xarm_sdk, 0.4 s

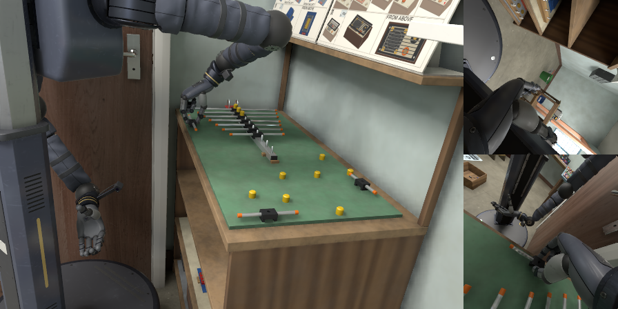R 416 -92 836, 0 0 -100, -76 65 0, 8, tips 15 30 124, 15 62 125, 7 44 73, -10 40 65, -21 39 59. L 0 -103 621, -67 -57 48, 5 61 79, 96, tips 15 12 123, 21 -106 124, 4 -106 125, -13 -107 122, -28 -104 102. Base. Camera -488 -865 1217, 77 51 -38, 58 -81 9
right.set_servo_cartesian([416.5, -91.8, 835.6, 179.7, 0.1, -130.2])
right.set_gripper_position(74)
right.move_thumb(15.0, 29.6, 124.2)
right.move_index(15.3, 62.2, 125.4)
right.move_middle(6.6, 43.8, 73.2)
right.move_ring(-9.9, 40.5, 65.2)
right.move_little(-21.4, 39.1, 59.1)
left.set_servo_cartesian([-0.1, -103.3, 620.9, 58.7, -22.5, -36.6])
left.set_gripper_position(850)
left.move_thumb(15.0, 12.0, 123.1)
left.move_index(21.1, -105.7, 124.2)
left.move_middle(4.0, -106.2, 125.3)
left.move_ring(-12.6, -106.9, 121.5)
left.move_little(-28.1, -104.4, 102.2)
base.move(0.0, 0.0, 0.0)

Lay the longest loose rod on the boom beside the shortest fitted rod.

right.set_servo_cartesian([419.3, -114.0, 882.3, 179.8, 0.1, -138.5])
right.set_gripper_position(0)
right.move_thumb(16.1, 46.9, 119.2)
right.move_index(17.6, 45.8, 120.3)
right.move_middle(6.6, 43.8, 68.9)
right.move_ring(-9.8, 40.5, 60.6)
right.move_little(-20.4, 39.1, 56.1)
left.set_servo_cartesian([-0.3, -103.2, 621.0, 58.7, -22.5, -36.6])
